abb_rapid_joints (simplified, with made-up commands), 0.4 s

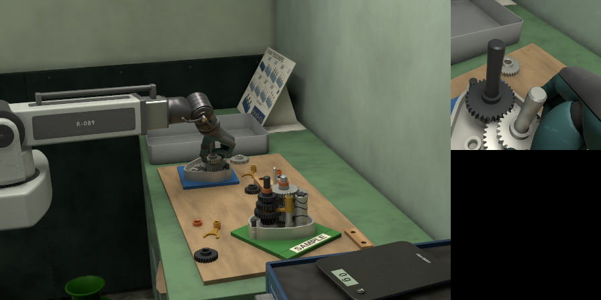R joints -12 87 43 29 -59 -13, 616 230 86, -20 32 -93, 91 41 -6, 28, tips 15 15 122, 15 81 123, 6 35 85, -8 31 76, -18 31 68. Torso joints 680. Base. Camera 305 -1556 695, 18 93 -31, 98 -20 -4
MoveAbsJ [-11.9,87.0,43.1,28.6,-58.5,-13.1], v10, fine, tool0;
g_MoveTo 27.9;
Set_thumb [14.8,15.5,122.1];
Set_index [14.9,81.4,123.1];
Set_middle [6.3,35.4,84.7];
Set_ring [-8.3,31.0,76.4];
Set_little [-17.7,31.3,67.9];
Set_torso [679.6];
Set_base [0.0,0.0,0.0];

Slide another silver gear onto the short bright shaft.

g_MoveTo 19.8;
Set_thumb [15.3,19.8,121.6];
Set_index [15.3,79.1,123.1];
Set_middle [6.1,36.0,86.2];
Set_ring [-8.6,31.7,78.0];
Set_little [-17.4,32.3,70.1];
Set_base [0.1,-0.1,0.0];
